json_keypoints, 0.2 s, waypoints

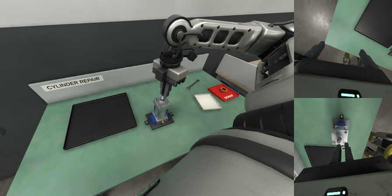R 317 -265 213, 1 1 -100, -100 -8 -1, 12. L 395 257 253, 0 0 -100, 0 -100 0, 110. Base. Head -33 45. Camera 108 -45 476, 59 -39 -71, -54 -84 0
{"right": {"points": [316.5, -265.6, 332.6, 333.2, -263.5, 212.7, 301.3, -265.9, 212.5]}, "left": {"points": [394.5, 256.8, 372.9, 394.6, 191.7, 253.0, 394.5, 321.7, 252.8]}, "base": [0.0, 0.0, 0.000], "head": [-0.575, 0.784]}

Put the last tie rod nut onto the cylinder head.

{"right": {"points": [305.4, -289.8, 329.7, 315.6, -288.0, 209.7, 295.4, -290.2, 209.7]}, "left": {"points": [395.1, 256.0, 372.5, 395.1, 191.0, 252.5, 395.0, 321.0, 252.5]}, "head": [-0.573, 0.784]}
